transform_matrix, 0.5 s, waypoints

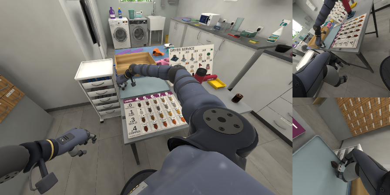R 713 -349 21, 34 -21 -91, 52 85 0, 11, tips 15 28 125, 15 64 126, 7 43 74, -10 40 66, -21 39 60. L 375 29 110, 2 -4 -100, -31 95 -5, 18, tips 15 -23 124, 15 -70 125, 6 -44 75, -10 -40 66, -22 -39 59. Base. Head -43 46. Camera 109 -55 551, 51 -47 -72, -68 -73 0
right matrix: -0.781 0.521 0.345 0.713 0.476 0.853 -0.213 -0.349 -0.405 -0.002 -0.914 0.021; gripper: 0.011; thumb: 0.015 0.028 0.125; index: 0.015 0.064 0.126; middle: 0.007 0.043 0.074; ring: -0.010 0.040 0.066; little: -0.021 0.039 0.060
left matrix: -0.951 -0.307 0.022 0.375 -0.308 0.950 -0.044 0.029 -0.007 -0.049 -0.999 0.110; gripper: 0.018; thumb: 0.015 -0.023 0.124; index: 0.015 -0.070 0.125; middle: 0.006 -0.044 0.075; ring: -0.010 -0.040 0.066; little: -0.022 -0.039 0.059
base: 0.000 0.000 0.000
head: -0.753 0.805

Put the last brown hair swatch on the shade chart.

right matrix: -0.784 0.514 0.347 0.677 0.469 0.858 -0.210 -0.344 -0.406 -0.002 -0.914 0.057; gripper: 0.000; thumb: 0.016 0.041 0.121; index: 0.017 0.053 0.122; middle: 0.007 0.044 0.069; ring: -0.010 0.040 0.061; little: -0.020 0.040 0.055
left matrix: -0.951 -0.307 0.022 0.374 -0.308 0.950 -0.044 0.029 -0.007 -0.049 -0.999 0.110; thumb: 0.015 -0.024 0.124; middle: 0.006 -0.043 0.074; little: -0.021 -0.039 0.060
